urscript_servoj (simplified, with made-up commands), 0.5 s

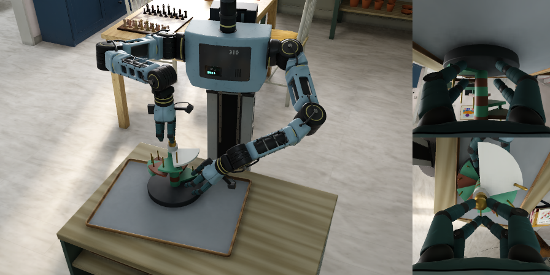R joints 103 36 -91 94 101 -96 51, 486 -128 1036, 1 0 -100, 99 14 1, 13, tips 18 -15 129, 19 14 131, -19 6 130, -19 -3 131. L joints 58 26 -72 79 100 -60 -150, 492 -37 857, -9 -70 -70, 99 -13 0, 48, tips 19 32 131, 19 -32 131, -19 -32 131, -19 32 131. Torso joints 679. Base. Camera 1602 236 1889, -79 -16 -59, -20 98 -1
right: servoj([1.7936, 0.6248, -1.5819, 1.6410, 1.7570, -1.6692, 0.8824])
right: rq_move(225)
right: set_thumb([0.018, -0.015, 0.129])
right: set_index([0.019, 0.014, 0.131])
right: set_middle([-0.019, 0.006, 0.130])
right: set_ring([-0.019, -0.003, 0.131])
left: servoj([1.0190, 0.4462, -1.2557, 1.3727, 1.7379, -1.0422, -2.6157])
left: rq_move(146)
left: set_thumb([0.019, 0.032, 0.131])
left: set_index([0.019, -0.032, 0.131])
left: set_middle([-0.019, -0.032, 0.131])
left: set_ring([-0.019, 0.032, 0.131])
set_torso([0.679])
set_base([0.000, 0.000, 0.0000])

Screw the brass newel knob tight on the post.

right: servoj([1.8613, 0.6345, -1.6486, 1.7139, 1.8155, -1.6281, 2.1563])
right: rq_move(255)
right: set_thumb([0.019, 0.014, 0.112])
right: set_index([0.019, -0.029, 0.096])
right: set_middle([-0.019, -0.034, 0.093])
right: set_ring([-0.019, 0.038, 0.090])
left: servoj([1.0102, 0.4457, -1.2601, 1.3716, 1.7273, -1.0278, -2.6213])
left: rq_move(152)
left: set_thumb([0.018, 0.032, 0.131])
left: set_index([0.019, -0.029, 0.131])
set_base([0.000, 0.000, -0.0002])
